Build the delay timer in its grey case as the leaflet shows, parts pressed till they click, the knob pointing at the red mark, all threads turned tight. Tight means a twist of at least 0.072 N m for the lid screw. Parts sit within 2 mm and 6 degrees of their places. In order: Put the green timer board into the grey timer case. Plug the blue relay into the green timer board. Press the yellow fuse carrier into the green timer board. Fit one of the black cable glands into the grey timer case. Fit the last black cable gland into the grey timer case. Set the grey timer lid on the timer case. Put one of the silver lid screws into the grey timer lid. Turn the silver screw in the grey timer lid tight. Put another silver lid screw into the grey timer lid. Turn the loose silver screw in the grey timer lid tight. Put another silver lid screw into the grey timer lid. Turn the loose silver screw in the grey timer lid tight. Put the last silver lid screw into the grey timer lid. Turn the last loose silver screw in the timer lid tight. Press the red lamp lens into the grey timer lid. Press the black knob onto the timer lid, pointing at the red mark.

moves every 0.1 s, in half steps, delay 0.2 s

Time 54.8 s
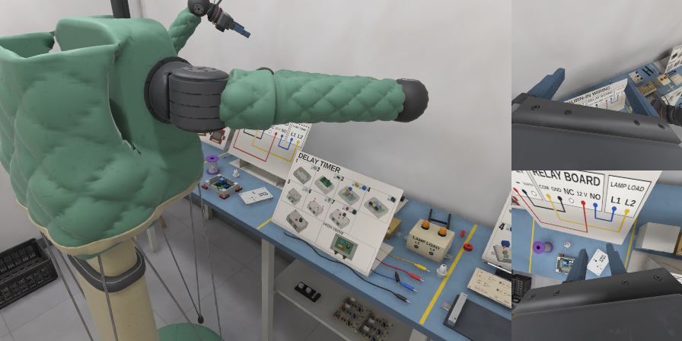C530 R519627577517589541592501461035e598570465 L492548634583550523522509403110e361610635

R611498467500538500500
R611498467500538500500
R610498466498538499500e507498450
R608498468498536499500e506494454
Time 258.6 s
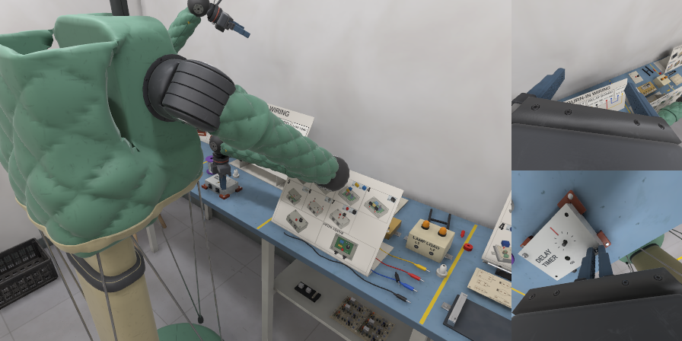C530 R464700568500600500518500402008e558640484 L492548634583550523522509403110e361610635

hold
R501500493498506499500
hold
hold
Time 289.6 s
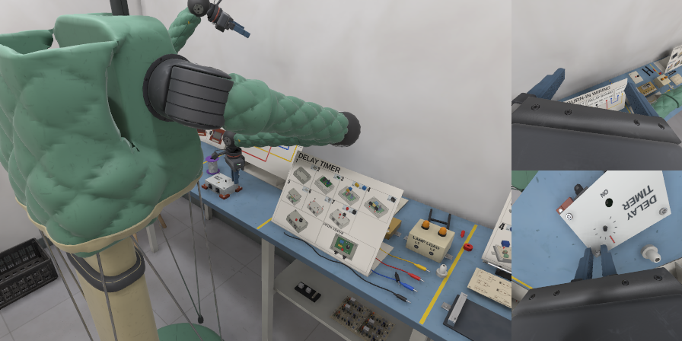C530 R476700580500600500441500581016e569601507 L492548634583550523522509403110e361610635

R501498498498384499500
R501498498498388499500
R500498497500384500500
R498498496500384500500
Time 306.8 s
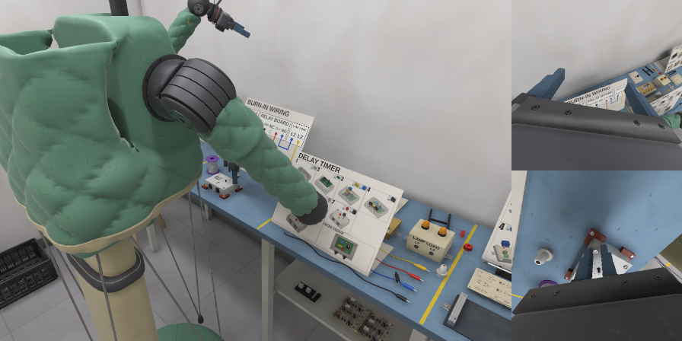C530 R476700580501600500521500402016e547655476 L492548634583550523522509403110e362610635

R498498496500386500500
R497498495500384500500
R497498495500384500500
R500498497499386502500
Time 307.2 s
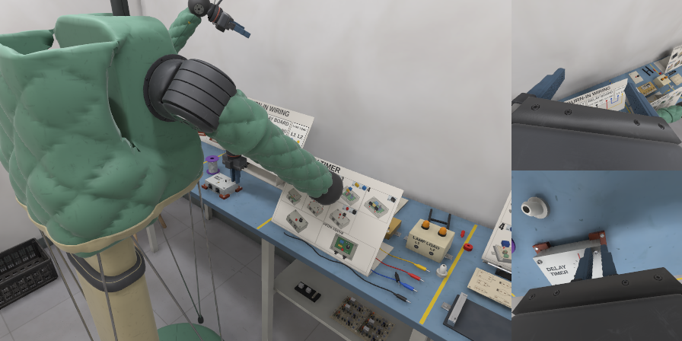C530 R477700581501600500587500451016e557641484 L492548634583550523522509403110e361610635

R500498497499386502500
R500498497498386499500
R500498497500386500500
R501498498500386500500
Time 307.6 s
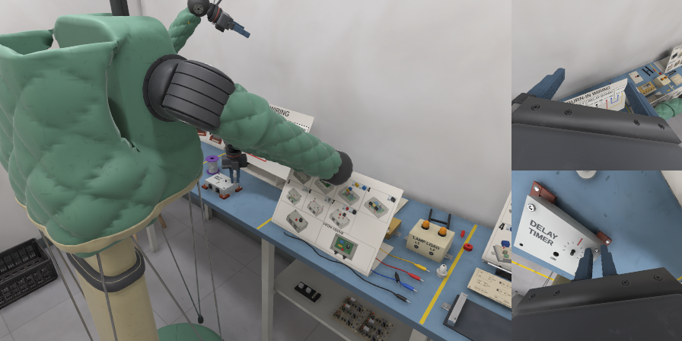C530 R476700580500600500595500532016e564627492 L492548634583550523522509403110e361610635

R501498496500386500500
R503498497500384500500
R503498497500384500500
R503498497500388500500
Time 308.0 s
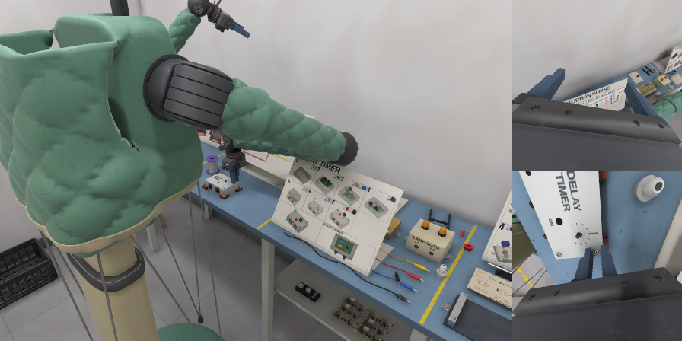C530 R476700580500600500539500592016e568614499 L492548634583550523522509403110e361610635

R501498498500384500500
R501498498500386500500
R500498497500384500500
R500498497500386500500
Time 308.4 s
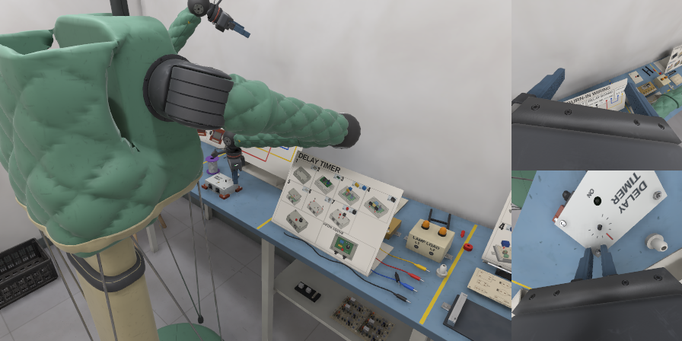C530 R476700580500600500458500591016e569602506 L492548634583550523522509403110e361610635

R501498498500386500500
R500498500501386498500
R498498499500386500500
R498498496498386499500
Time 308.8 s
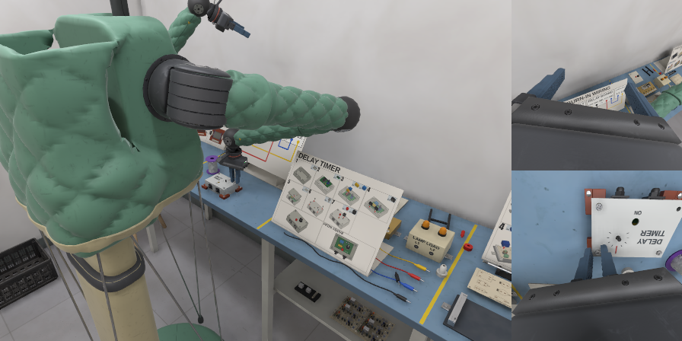C530 R477700580500600500405500530016e568591513 L492548634583550523522509403110e361610635

R500498494500386500500
R501498496500392500500
R501498496500432500500
R500498497500472500500
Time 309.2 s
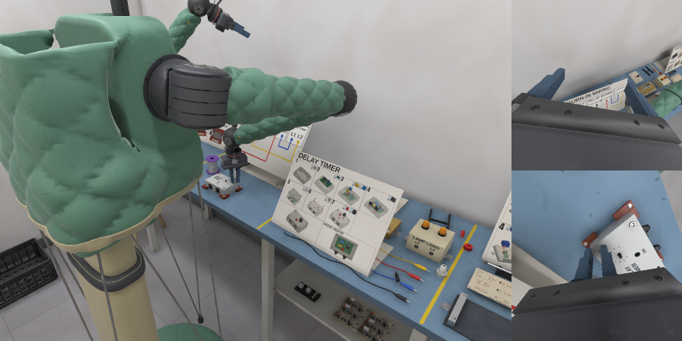C530 R476700580500600500413500450016e566580519 L492548634583550523522509403110e361610635

hold
R500498497501500498484
hold
R500498497
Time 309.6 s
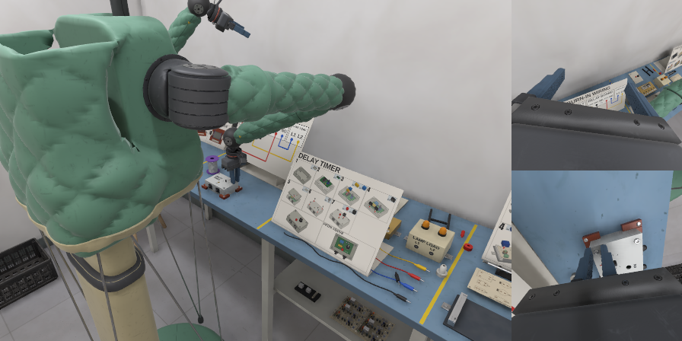C530 R476700580500600500426500433016e566579520 L492548634583550523522509403110e361610635

hold
hold
hold
hold
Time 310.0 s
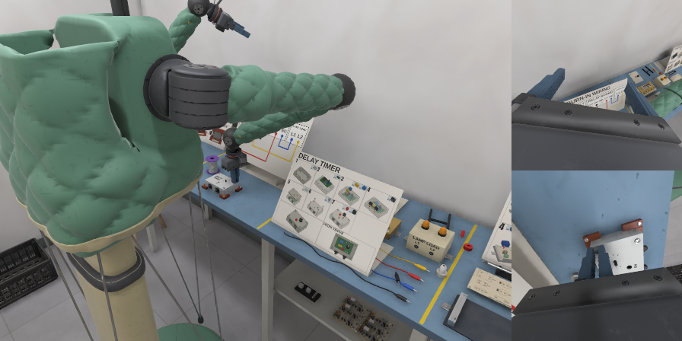C530 R477700581500600500426501433008e566579520 L492548634583550523522509403110e361610635

hold
R500498497500548500500
R500498497500594500500
R500498497500614500500
R500498497502614501500
R500498497502614501500
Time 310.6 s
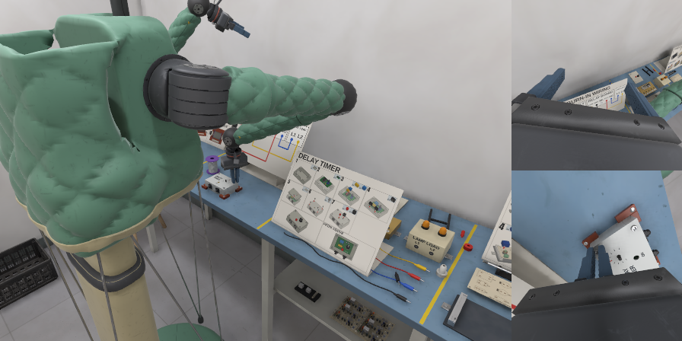C530 R476700581501600500402501481008e567586516 L492548634583550523522509403110e361610635

R500498497502614501500
R500498497500612500500
R501498496500612500500
R501498496500616500500
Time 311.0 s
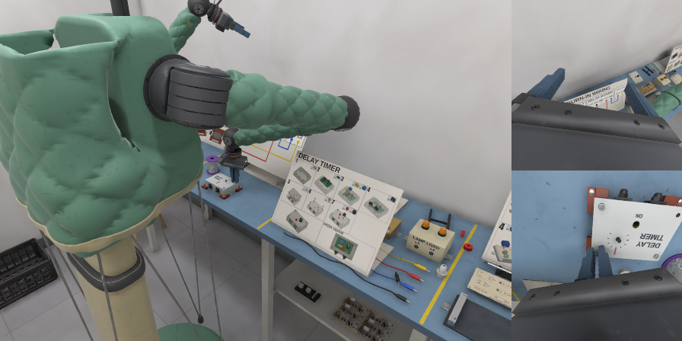C530 R476700581500600500419500559008e569597509 L492548634583550523522509403110e361610635

R501498496500614500500
R501498496500612500500
R501498496500612500500e490554472
R501498493500614500500
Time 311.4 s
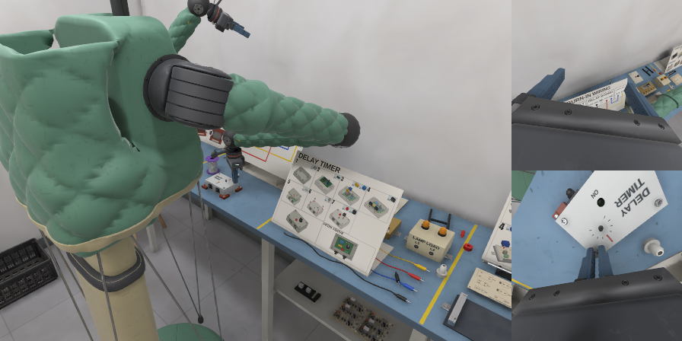C530 R476700581500600500491500600008e569609502 L492548634583550523522509403110e361610635

R501498493500616500500
R502498494498614499500
R502500494498614499500
R502500494498614499500
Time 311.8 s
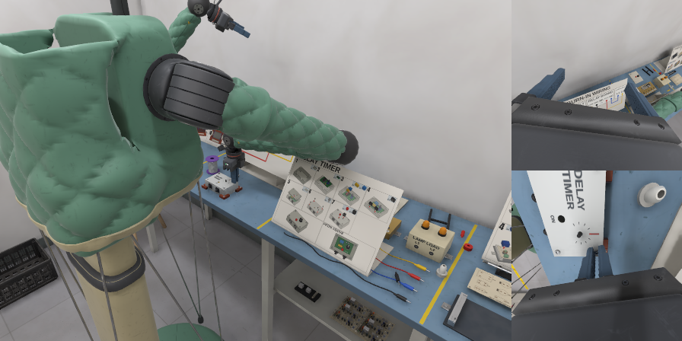C530 R476700581500600501568500574008e566621495 L492548634583550523522509403110e361609635

R501500493500614500500
R501500493500614500500
R500500494498616499500
R500500494497616500500
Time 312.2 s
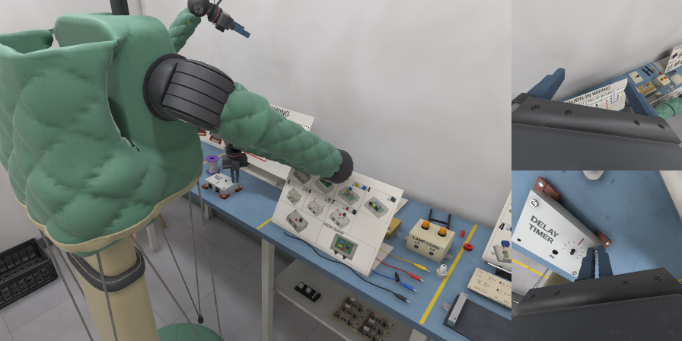C530 R476700581500600501600500500008e561634487 L492548634583550523522509403110e361609635

R500500494499616502500
R500500494500614500500
R501500496498616499500
R501500496498614499500
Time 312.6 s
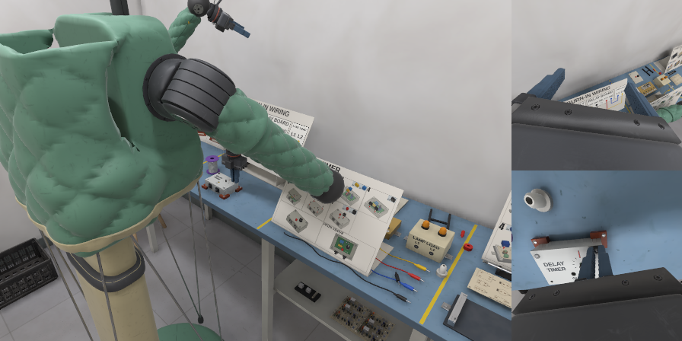C530 R476699581500600501566501425008e552648479 L492548634583550523522509403110e361610635

R501500496500616500500
R501500496500616500500
R501500496500600500510
R500500494498524499508
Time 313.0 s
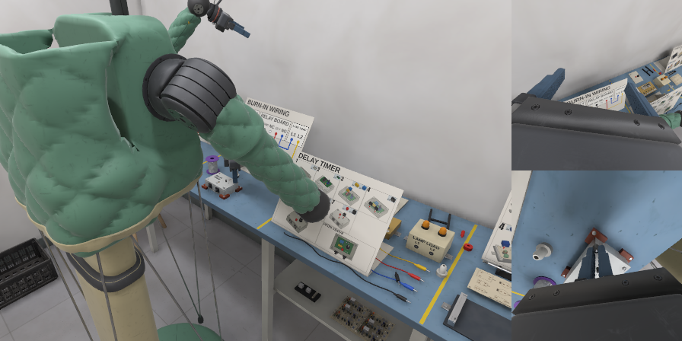C530 R477699581499600501488501401008e540662472 L492548634583550523522509403110e361610635

R500500494498444499500
R500500497498400499500
R500498500500392500500
R501498498500390500500
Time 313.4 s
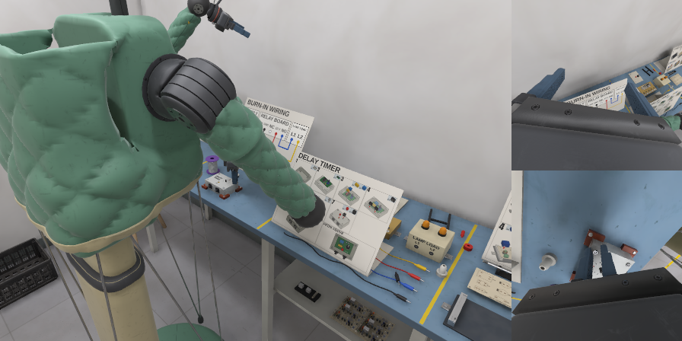C530 R476700580500600500507500400015e543658474 L492547634583550523522509403110e361610635

R501498498500390500500
R501498498500390500500
R498498496500392500500
R498498496500392500500
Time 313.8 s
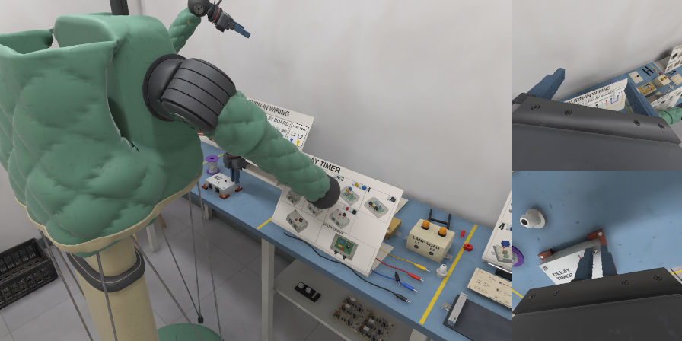C530 R477700581500600500576500435016e554645481 L492548634583550523522509403110e361610635

R498498496500392500500
R498498496500392500500
R498498496500394500500
R501498496500392500500
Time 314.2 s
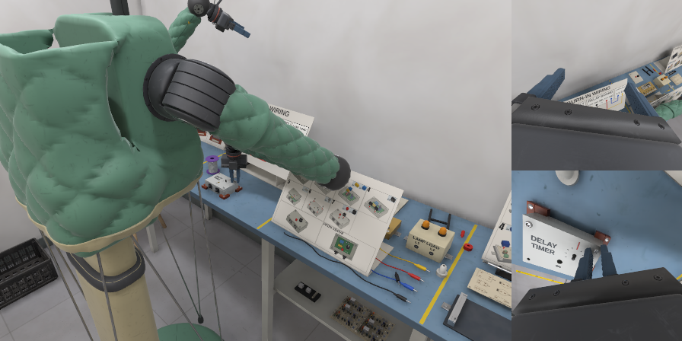C530 R476700581500600500600500508016e562633488 L492548634583550523522509403110e361610635

R503498497500390500500
R501498498500394500500
R501498498500400500500
R500498497500438500500
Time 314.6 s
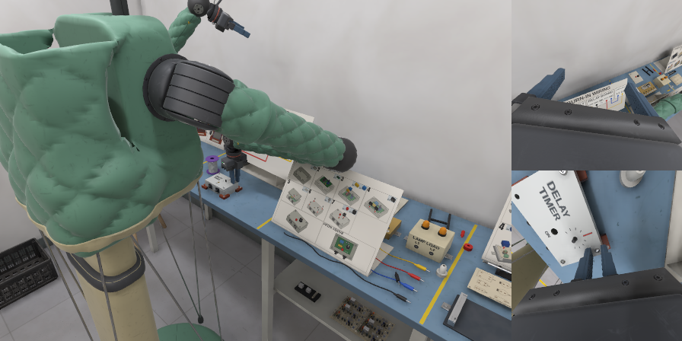C530 R476700580500600500564500577016e566620495 L492548634583550523522509403110e361610635

R501498498501476498500
R500498497
R500498497500500500484
hold
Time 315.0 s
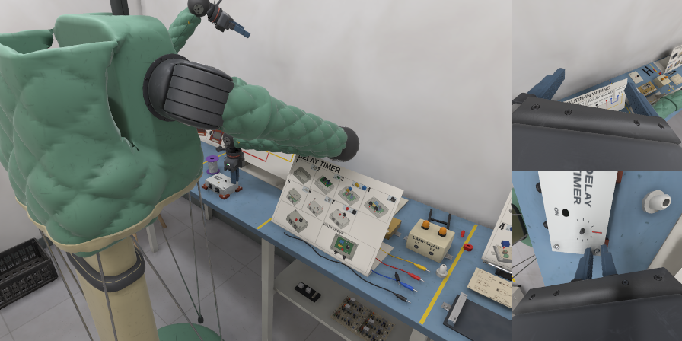C530 R476700580500600500540500592016e567616498 L492548634583550523522509403110e361610635

hold
hold
hold
hold
R500498494500544500500
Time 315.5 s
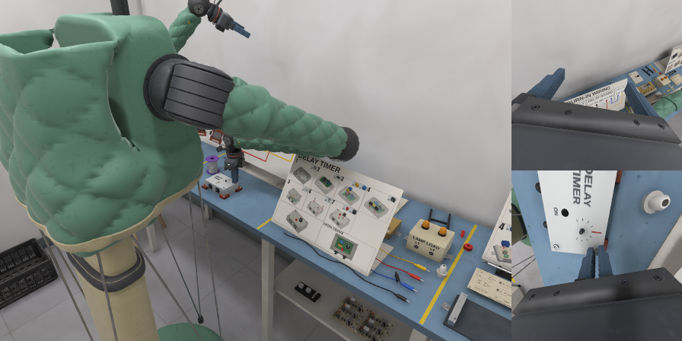C530 R477700581500600500540500592008e567616498 L492548634583550523522509403110e361610635

R500498494500588500500
R498498496500608500500
R498498496500608500500
R497498497500612500500
